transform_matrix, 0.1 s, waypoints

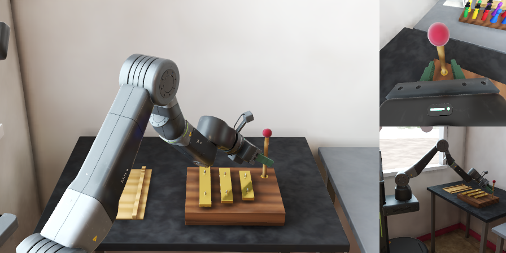R 752 -329 906, 52 -63 -58, -77 -64 1, 42. Camera -633 -439 1644, 88 21 -42, 23 -97 -1
matrix: 0.376 -0.770 0.516 0.752 -0.445 -0.639 -0.627 -0.329 0.813 0.006 -0.583 0.906; gripper: 0.042

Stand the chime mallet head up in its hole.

matrix: 0.370 -0.769 0.522 0.751 -0.440 -0.640 -0.630 -0.329 0.818 0.003 -0.575 0.906
